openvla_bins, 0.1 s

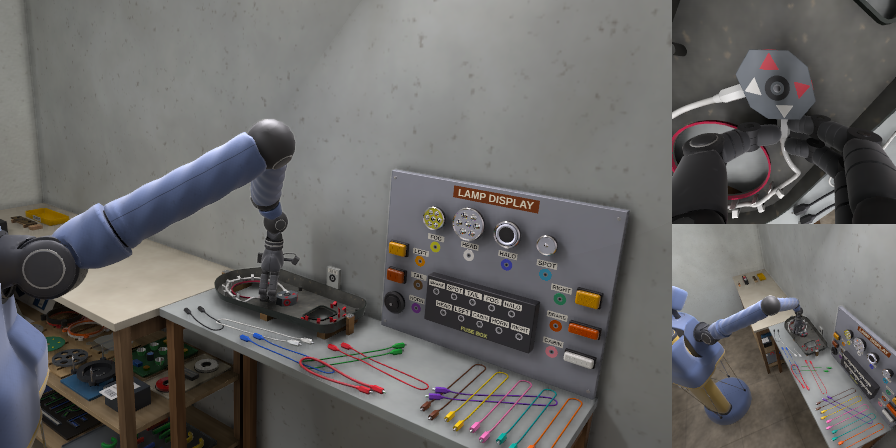R -217 245 1978, -10 96 28, -8 27 -96, 4, tips 0 -15 159, 15 13 161, -15 12 161. Base. Camera 832, 4 -96 -28

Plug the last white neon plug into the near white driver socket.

129 128 128 128 128 128 0 128 128 128 128 128 128 128 128 128 128 128 128
